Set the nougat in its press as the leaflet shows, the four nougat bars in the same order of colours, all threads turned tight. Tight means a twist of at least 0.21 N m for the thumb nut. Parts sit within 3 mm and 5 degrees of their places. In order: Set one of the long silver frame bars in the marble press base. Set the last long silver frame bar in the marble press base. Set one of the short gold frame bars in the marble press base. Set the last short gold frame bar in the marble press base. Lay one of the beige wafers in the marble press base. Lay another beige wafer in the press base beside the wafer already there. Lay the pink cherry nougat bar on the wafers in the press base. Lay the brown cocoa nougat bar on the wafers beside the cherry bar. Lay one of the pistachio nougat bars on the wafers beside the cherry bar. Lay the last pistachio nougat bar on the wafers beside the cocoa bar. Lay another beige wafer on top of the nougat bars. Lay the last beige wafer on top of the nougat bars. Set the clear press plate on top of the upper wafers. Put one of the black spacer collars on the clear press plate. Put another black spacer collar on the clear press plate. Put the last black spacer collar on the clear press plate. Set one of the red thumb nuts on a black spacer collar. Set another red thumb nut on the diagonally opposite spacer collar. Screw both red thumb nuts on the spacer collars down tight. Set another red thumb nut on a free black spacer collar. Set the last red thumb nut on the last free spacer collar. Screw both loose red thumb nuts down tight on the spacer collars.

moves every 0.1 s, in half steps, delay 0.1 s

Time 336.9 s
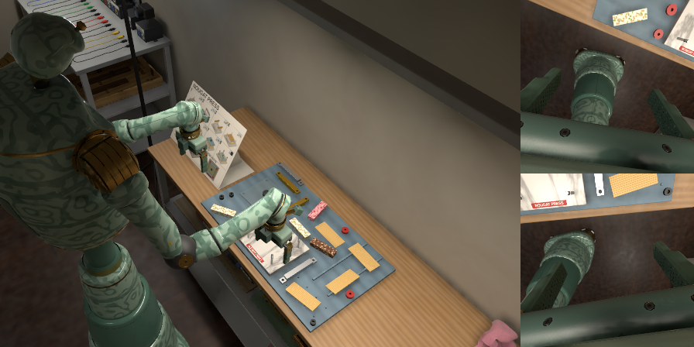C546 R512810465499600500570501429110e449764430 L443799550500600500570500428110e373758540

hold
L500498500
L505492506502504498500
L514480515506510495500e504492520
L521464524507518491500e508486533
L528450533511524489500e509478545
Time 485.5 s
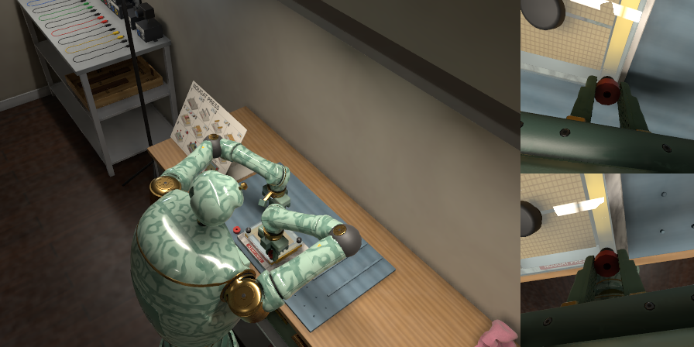C546 R514859494500600500557500418027e561773448 L518860541500600500445500583027e459808583

R500498502502518500500 L500498500500518498500
R500498500500466500500 L500498500500470500500
R500500498500420500500 L500500498500428500500
R500500500500392500500 L500500498500404500500
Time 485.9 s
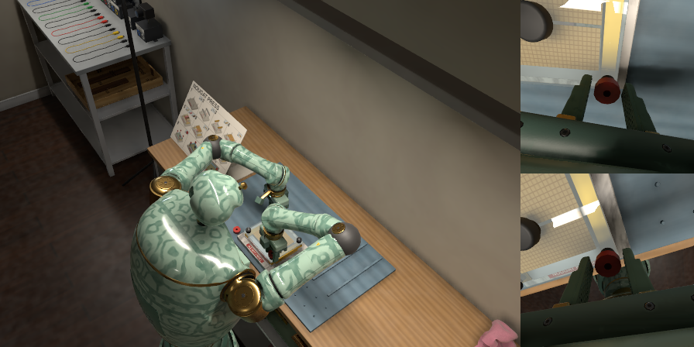C546 R514859494499600500556500417039e561771448 L518859542500600500447500585039e458809583

R500500500500380500500 L500498500500394500500
R500498500500378500500e517550494 L498498500498394500500
R498498498502378500500 L498500500498394500500
R498500498502378498500 L500500500500392500500
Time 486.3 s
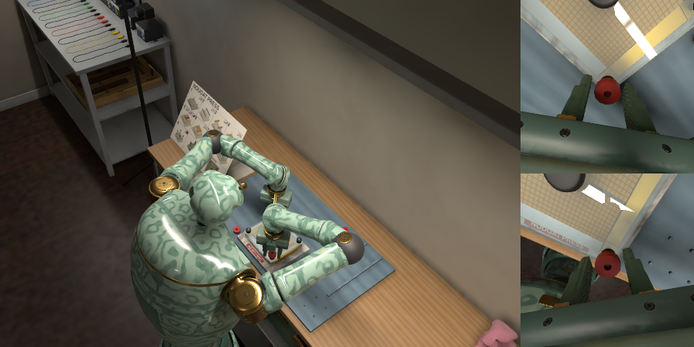C546 R514859494499600500599501489039e565780447 L518860541500600500403500525039e459803583

R500500498500378498500 L500498498500392500500e504476498
R500500500500378498500 L500498498500392500500
R498500500500378500500e510548495 L498498500500394500500
R498500500500378500500 L500498500500394500500
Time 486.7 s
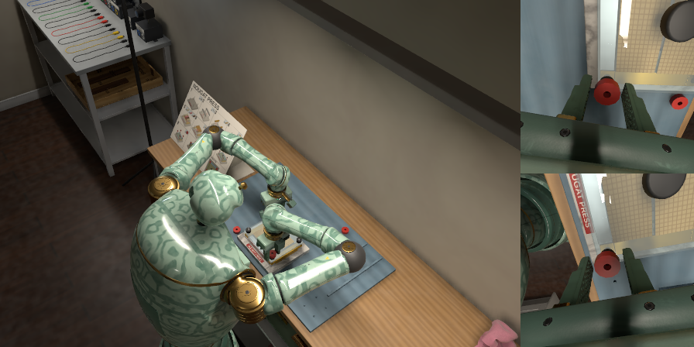C546 R514859494499600500571500570039e567789446 L518860541500600500414500449039e459797583

R500500500500378500500 L500498498498392500500
R500500500500378498500 L500498498498392498500
R498500498502378498500e502548498 L498498500500394500500
R498498498502382500500 L498500500500398500500
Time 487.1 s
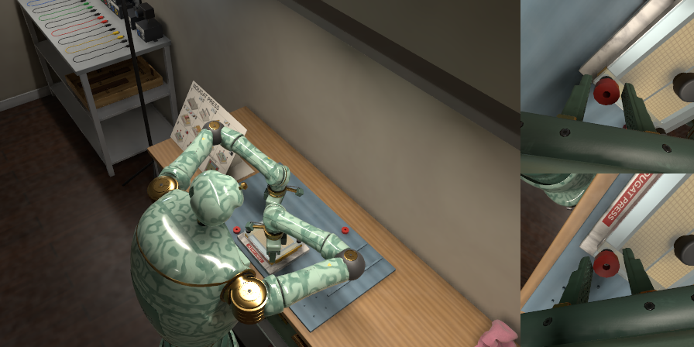C546 R514859494499600500490500600039e568798445 L518860541500600500475500403039e459791582

R500500498500402500500 L500500498500414500500
R500500500500432498479 L500498498500440500479
R498500500500482500500 L498498500500488500500
R498498500500532500500 L498498500500534500500
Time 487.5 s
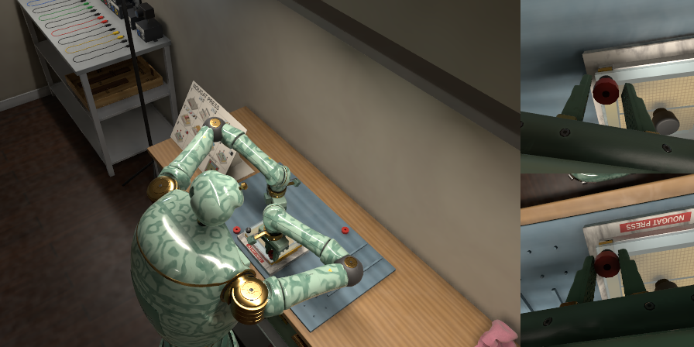C546 R514859494499600500434500575029e568806445 L518860542500600501527501404028e460786581

R498498500500574500500e500476502 L498500498498572500500
R498498500500598500500 L498500498498596500500
R498498500500608500500 L498498498500606500500
R498498500500610500500 L498498498500608500500
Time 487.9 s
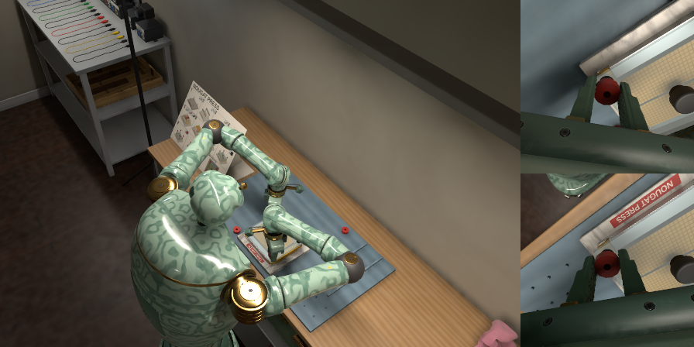C546 R514859494499600500484500599029e568802445 L518860542500600500474500403027e460789582

R498498500500610500500e498464502 L498498498500608500500
R498498500500608500500 L498498500500608500500
R498498500500608500500 L498498500502606500500
R498498500500608500500 L498498500502606500500
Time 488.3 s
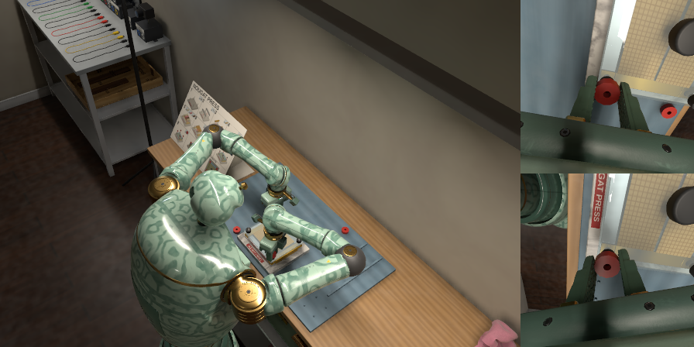C546 R514859494499600500559500581029e568794446 L518860541500600500413500451027e459796583

R498498500500608500500 L500498500500606500500
R498498500500610500500e492462503 L500498500500604500500
R500498500500610502500 L500498500500586500500
R500498498500606502500 L500498502502564500500
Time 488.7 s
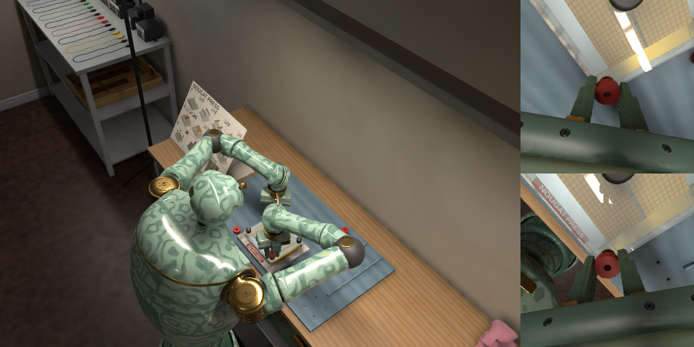C546 R514859494500600500599500515027e566785447 L518860541500600500403500523027e459802583

R498498498500588500500 L500498502502536500500
R498498498500566500500
R498498498500538500500
hold
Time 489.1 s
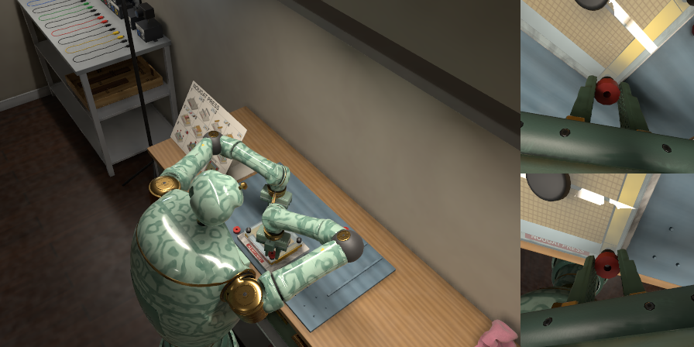C546 R515859494500600500592500460027e564778447 L518860541500600500410500543027e459804583

hold
R498498498500524502500 L500498500500524498500
R498498498500550502500 L500498500500548498500
R498498498500578500500e490476503 L500498500502576500500
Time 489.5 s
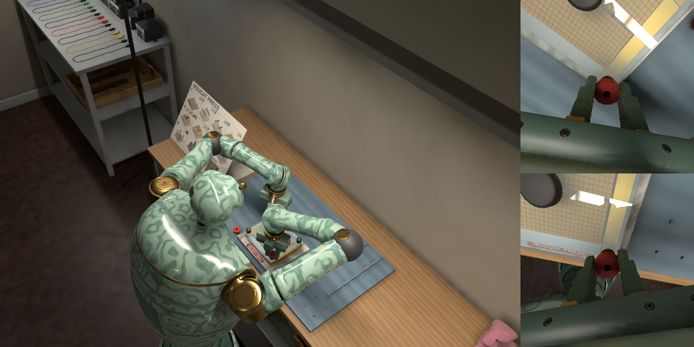C546 R515859494499600500586501449027e563777447 L518860541500600500415500552028e458805583

R498498498500594500500 L500498500502594500500
R498498498500590500500 L500498498500588500500
R498498500500568500500 L500500498500566498500
R498496500500538500500 L500500498500538498500
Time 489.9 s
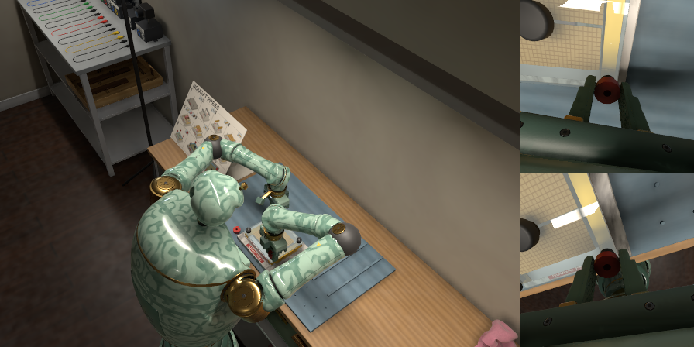C546 R514859494500600500544500410030e561772448 L518860542500600500457500590029e459809583

R500496500500516500500
hold
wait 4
R500494500
hold
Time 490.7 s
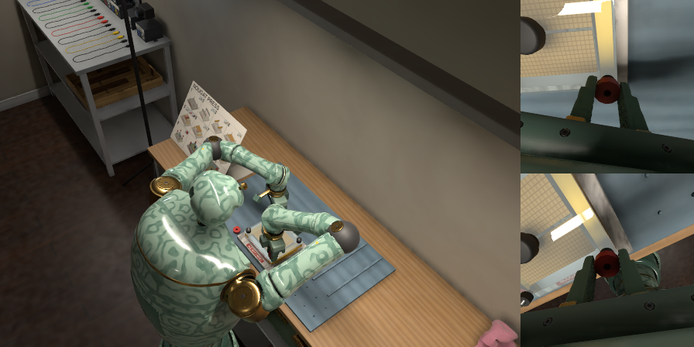C546 R514859494500600500534500406029e560770449 L518860542500600500467500595027e459811582

hold
L498500498500474500512
L498500498500446500500
L500498500498414500500
L500498500498390500500e498476502
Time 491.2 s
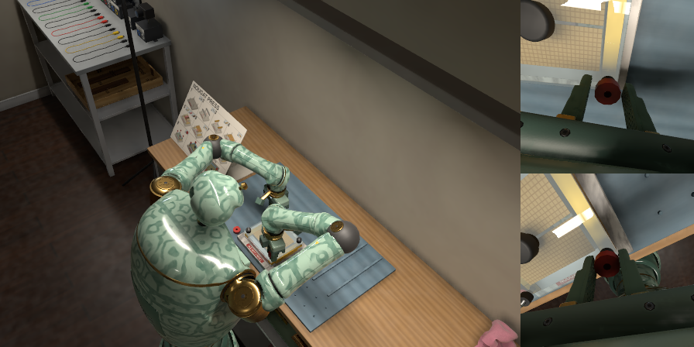C546 R514859494500600500534500406029e560770449 L518860541500600500445500583039e459809583

L500498500500380500500
L498500500500378500500
L498500500500378500500
L500498500500376500500
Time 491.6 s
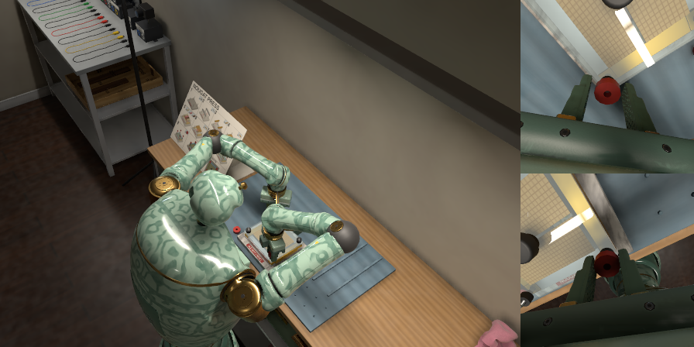C546 R514859494500600500534500406029e560770449 L518860542500600500401500511039e459803583

L500498498500378500500
L500498498498378498500
L498498498498380498500
L498498500500378500500
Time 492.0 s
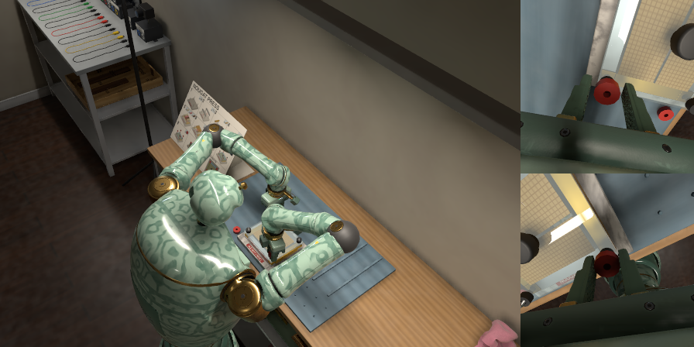C546 R514859494500600500534500406029e560770449 L518860541501600500429500430039e459795583

L500500500500378500500
L500500498498378500500
L500498498498378500500
L500498500498382500500
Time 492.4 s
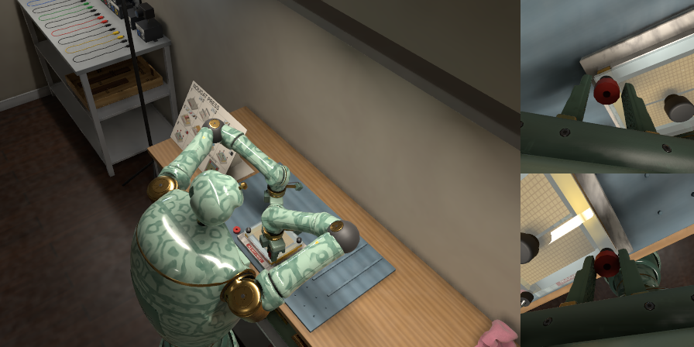C546 R514859494500600500534500406029e560770449 L518860541500600500510500400039e460788581

L500498500500404500500
L498498498500434500479
L498498498500484500500
L500500498500534500500
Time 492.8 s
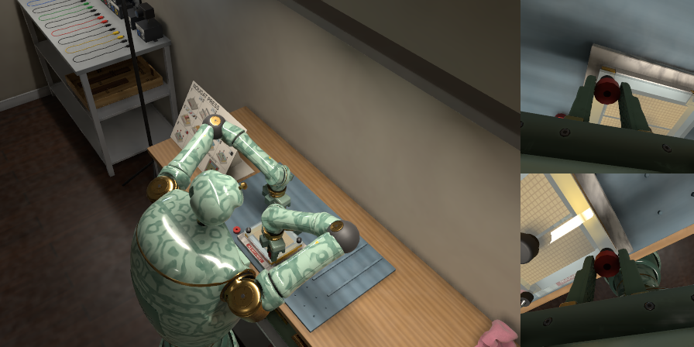C546 R514859494500600500534500406029e560770449 L518860542500600500565500424029e461781579

L500500498500578500500
L500500498500606500500
L500500498500618500500
L500500498500618500500
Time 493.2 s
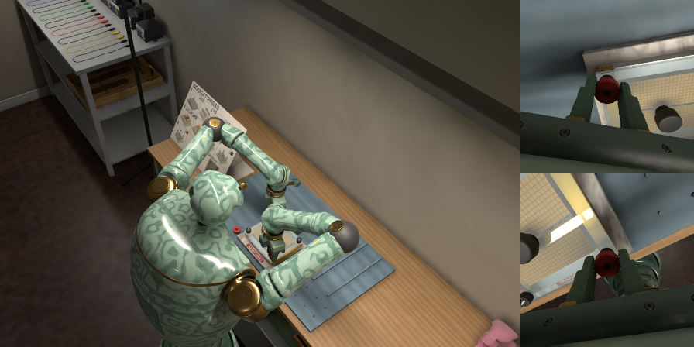C546 R514859494500600500534500406029e560770449 L518860542500600500513500401029e460786581

L500500498500618500500
L500500498500620500500
L500500498500618500500
L498500500502618500500
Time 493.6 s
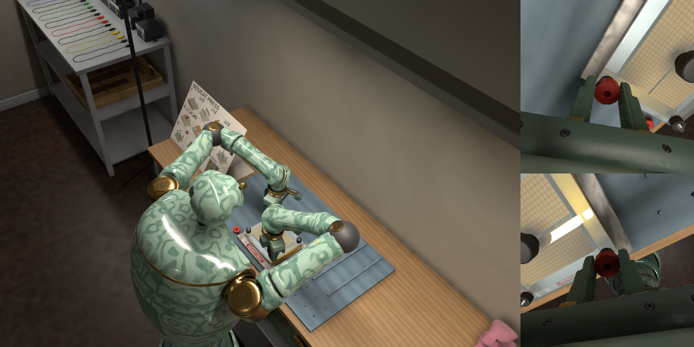C546 R514859494500600500534500406029e560770449 L518860541500600500434500425029e459793582

L498500500502620500500
L500500500502614500500
L500500500502594500500
L500500500502570498500
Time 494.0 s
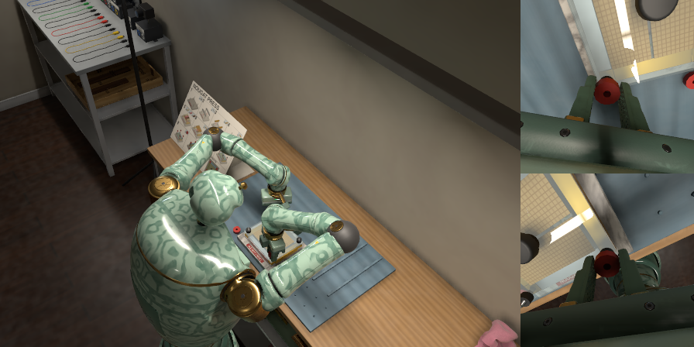C546 R514859494500600500534500406029e560770449 L518860541500600500400500496029e459799583

L500500500500540500500
L500500500500516500500
hold
hold
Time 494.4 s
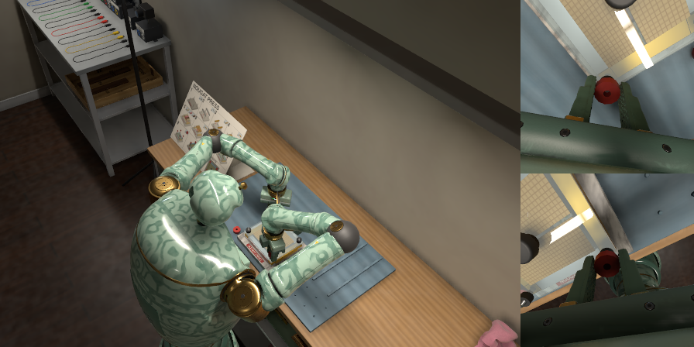C546 R514859494500600500534500406029e560770449 L518860542500600500402500520029e459802583

L500500500500524500500
L500500500500548500500
L500500498500576500500
L500500498500592500500e500534498
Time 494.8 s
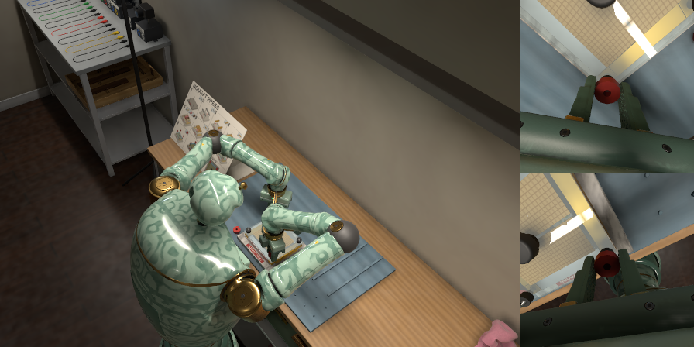C546 R514859494500600500534500406029e560770449 L518860542500600500409500541028e459803583

L500500498500584500500
L500500500500566498500
L500500498500538498500
hold
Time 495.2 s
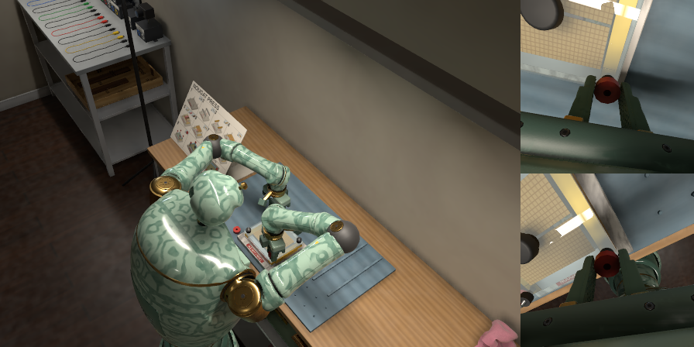C546 R514859494500600500534500406029e560770449 L518860542500600500443500582029e459808583

L498500498500504500500
hold
L498500498500502500500
L498500498500508500500
L498500498500516500500
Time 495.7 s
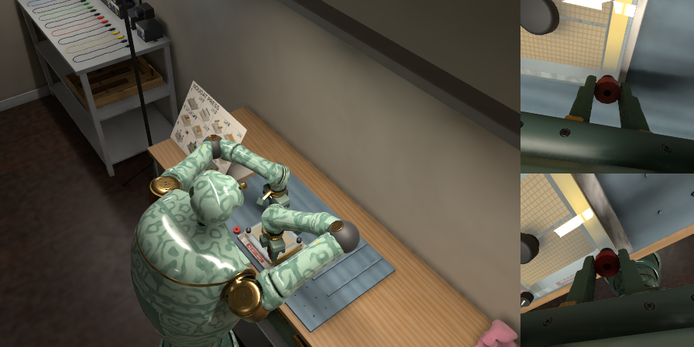C546 R514859494500600500534500406029e560770449 L518860542500600500445500584029e458809583

L500500498500524500500
L500500500500530500500
L500500500500528500500
L500500500500516500510
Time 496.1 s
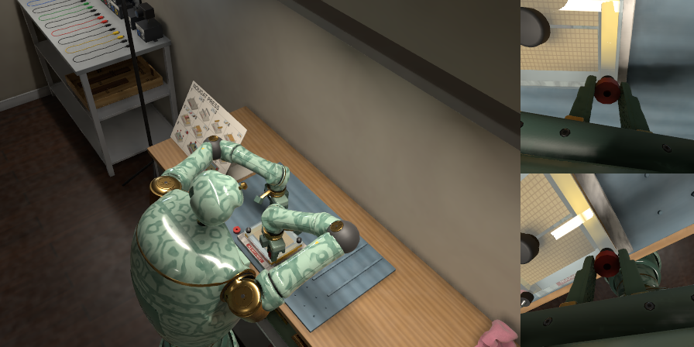C546 R514859494500600500534500406029e560770449 L518860542500600500460500592028e458810582

L500500500500486500500
L500500500500454500500
L500498498500418500500
L498498498500392500500
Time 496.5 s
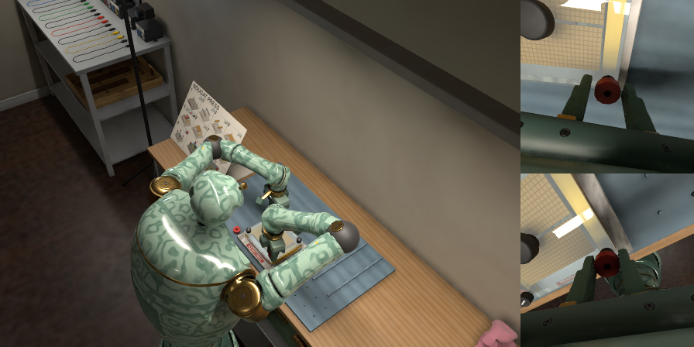C546 R514859494500600500534500406029e560770449 L518860542500600500444500583038e459809582

L498498500500380498500
L500498500500378498500
L500498500498378500500
L500498498498378500500
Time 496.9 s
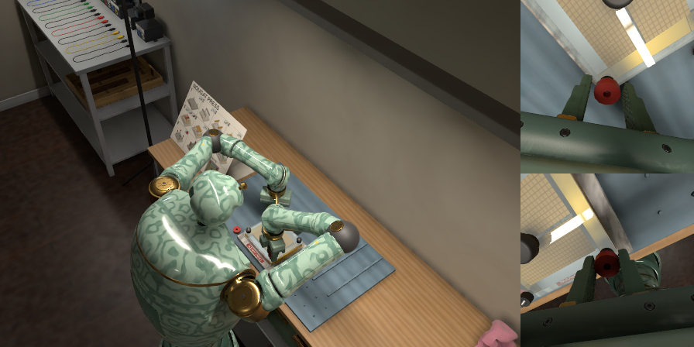C546 R514859494500600500534500406029e560770449 L518860541501600500401501511038e459802583

L500498500500378500500
L500498500500378500500e502472498
L500498500498378500500
L498498498498378500500
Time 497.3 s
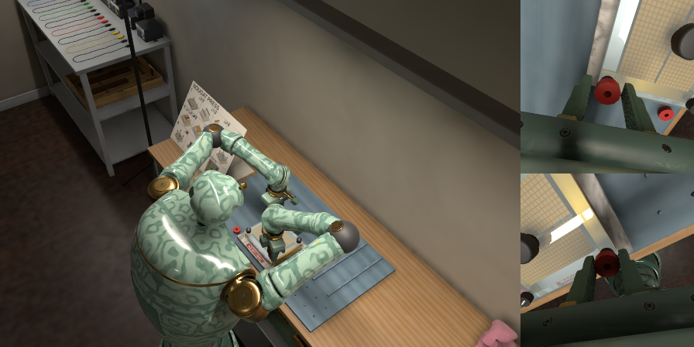C546 R514859494500600500534500406029e560770449 L518860542500600500429500430038e459795583

L498498498500378500500
L500498498500380500500
L500498498500378500500
L500500500498380500500
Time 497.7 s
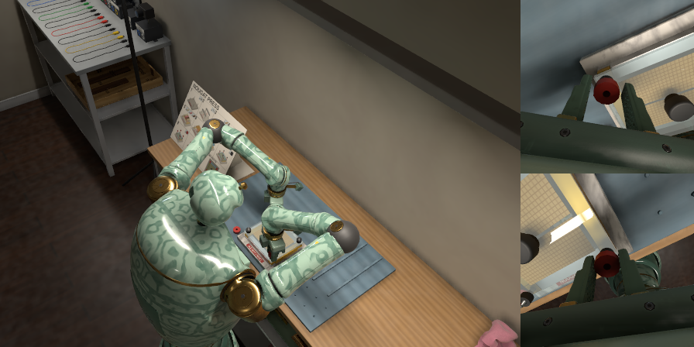C546 R514859494500600500534500406029e560770449 L518860541500600500509500400038e460788581

L498500500498404498500
L498498500500434498479
L500498498500484500500
L500498498500530502500
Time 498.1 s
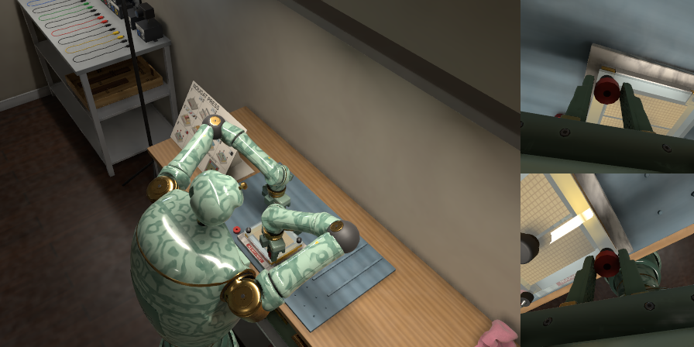C546 R514859494500600500534500406029e560770449 L518860542501600500565500424029e460782580

L500498498500570500500
L500500498500596500500
L500500498500608500500
L500500498500608500500
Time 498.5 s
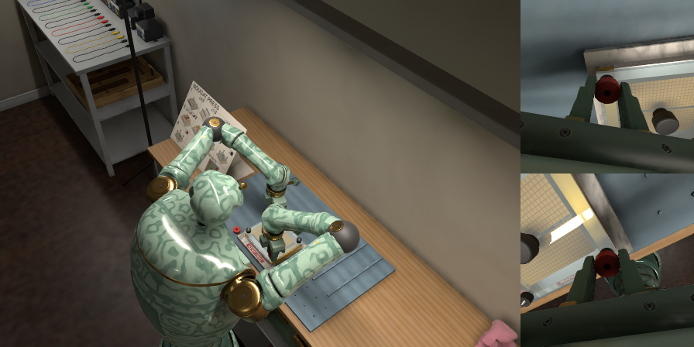C546 R514859494500600500534500406029e560770449 L518860542500600500519500402028e460785581

L500500498500610498500
L500500498500612498500
L500500498502610500500
L500500498502606500500
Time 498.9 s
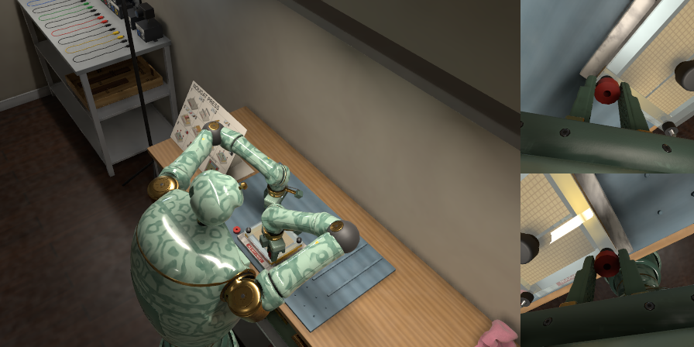C546 R514859494500600500534500406029e560770449 L518860542501600500444500417028e459792582

L498500500502606500500
L498500500500604500500
L500500500502586500500
L500500500502564500500
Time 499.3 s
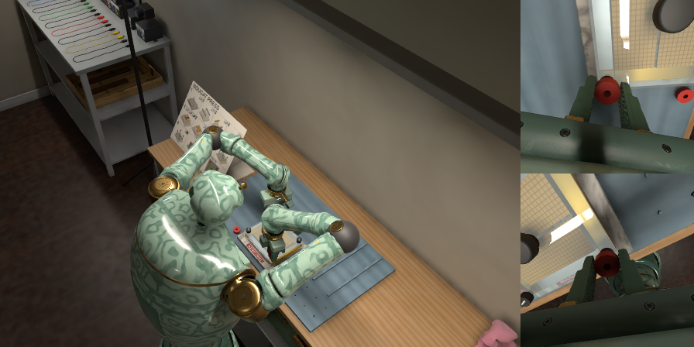C546 R514859494500600500534500406029e560770449 L518860541500600499403500476028e459798583

L500500500502536500500
hold
hold
L500500500500524500500
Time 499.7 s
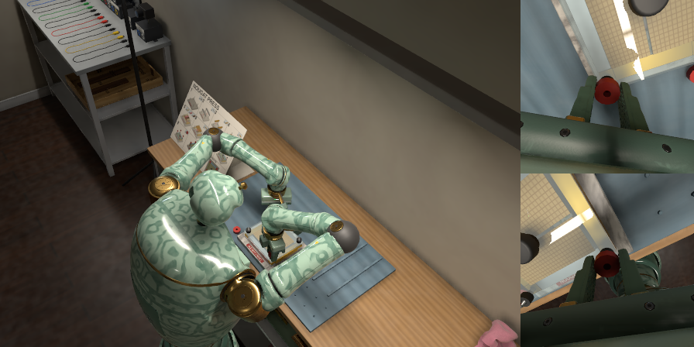C546 R514859494500600500534500406029e560770449 L518860541500600500400500496028e459800583

L500500500500550500500
L500500500500578500500
L500500498500596500500
L500500498500586500500
